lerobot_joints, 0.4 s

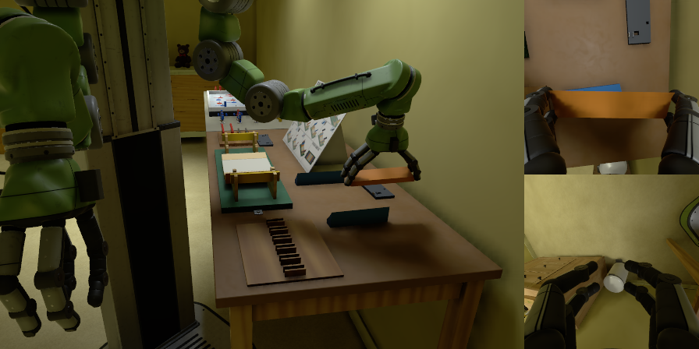R joints 25 -28 71 80 134 128 -26, 467 -377 994, 31 -15 -94, -67 67 -33, 37, tips 18 -27 147, 18 26 146, -18 26 146, -18 -27 147. L joints 18 -10 54 65 45 -147 -96, 445 375 906, -13 20 -97, 68 73 6, 126, tips 18 86 139, 18 -87 138, -18 -87 138, -18 86 138. Torso joints 758. Base. Camera 816 -457 1259, -63 68 -37, 73 68 0
{"right_j1.pos": 25.0, "right_j2.pos": -28.2, "right_j3.pos": 70.9, "right_j4.pos": 79.7, "right_j5.pos": 134.4, "right_j6.pos": 127.7, "right_j7.pos": -26.5, "right_grip.pos": 30, "right_thumb_x.pos": 18.4, "right_thumb_y.pos": -26.9, "right_thumb_z.pos": 146.5, "right_index_x.pos": 18.4, "right_index_y.pos": 26.4, "right_index_z.pos": 146.2, "right_middle_x.pos": -18.4, "right_middle_y.pos": 26.3, "right_middle_z.pos": 146.3, "right_ring_x.pos": -18.4, "right_ring_y.pos": -26.7, "right_ring_z.pos": 147.1, "left_j1.pos": 17.8, "left_j2.pos": -9.8, "left_j3.pos": 54.4, "left_j4.pos": 64.8, "left_j5.pos": 44.8, "left_j6.pos": -146.7, "left_j7.pos": -96.3, "left_grip.pos": 100, "left_thumb_x.pos": 18.2, "left_thumb_y.pos": 85.9, "left_thumb_z.pos": 139.0, "left_index_x.pos": 18.4, "left_index_y.pos": -87.4, "left_index_z.pos": 138.0, "left_middle_x.pos": -18.4, "left_middle_y.pos": -87.1, "left_middle_z.pos": 138.4, "left_ring_x.pos": -18.4, "left_ring_y.pos": 86.4, "left_ring_z.pos": 138.4, "t1.pos": 758.4, "forward.pos": 0.0, "left.pos": 0.0, "turn_left.pos": 0.0}

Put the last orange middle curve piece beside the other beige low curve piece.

{"right_j1.pos": 25.1, "right_j2.pos": -28.4, "right_j3.pos": 71.0, "right_j4.pos": 79.8, "right_j5.pos": 134.5, "right_j6.pos": 127.8, "right_j7.pos": -26.6, "right_grip.pos": 30, "right_thumb_x.pos": 18.4, "right_thumb_y.pos": -26.9, "right_thumb_z.pos": 146.5, "right_index_x.pos": 18.4, "right_index_y.pos": 25.9, "right_index_z.pos": 146.4, "right_middle_x.pos": -18.4, "right_middle_y.pos": 26.4, "right_middle_z.pos": 146.3, "right_ring_x.pos": -18.4, "right_ring_y.pos": -26.6, "right_ring_z.pos": 147.2, "left_j1.pos": 2.7, "left_j2.pos": -6.3, "left_j3.pos": 46.9, "left_j4.pos": 69.6, "left_j5.pos": 32.2, "left_j6.pos": -147.8, "left_j7.pos": -118.6, "left_grip.pos": 100, "left_thumb_x.pos": 18.2, "left_thumb_y.pos": 77.9, "left_thumb_z.pos": 142.7, "left_index_x.pos": 18.4, "left_index_y.pos": -74.3, "left_index_z.pos": 144.2, "left_middle_x.pos": -18.4, "left_middle_y.pos": -75.5, "left_middle_z.pos": 143.5, "left_ring_x.pos": -18.4, "left_ring_y.pos": 76.4, "left_ring_z.pos": 143.4, "t1.pos": 758.5, "forward.pos": 0.0, "left.pos": 0.0, "turn_left.pos": 0.0}
